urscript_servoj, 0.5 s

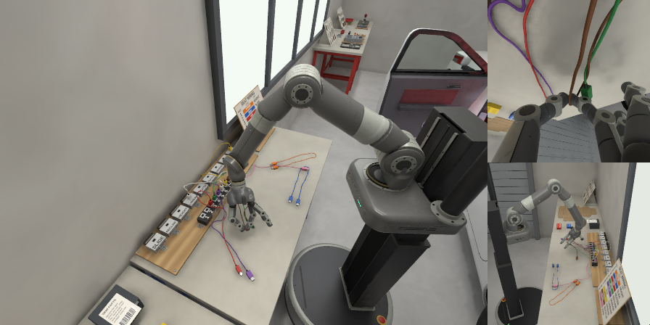R joints 7 53 -2 101 24 55 105, 557 36 82, -14 45 -88, -94 -34 -2, 0, tips 0 -11 176, 30 101 173, 0 7 179, -30 102 173. Torso joints 894. Base. Camera 528 639 951, 4 -76 -65, -100 -4 -1
servoj([0.1282, 0.9254, -0.0423, 1.7547, 0.4129, 0.9533, 1.8249])
rq_move(255)
set_thumb([0.000, -0.011, 0.176])
set_index([0.030, 0.101, 0.173])
set_middle([0.000, 0.007, 0.179])
set_ring([-0.030, 0.102, 0.173])
set_torso([0.894])
set_base([0.000, 0.000, 0.0000])

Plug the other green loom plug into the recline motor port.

servoj([0.1780, 0.9817, -0.0171, 1.6691, 0.3983, 1.0815, 1.8007])
set_thumb([0.000, -0.005, 0.174])
set_middle([0.000, -0.002, 0.175])
set_ring([-0.030, 0.101, 0.173])
set_base([0.000, 0.000, 0.0001])
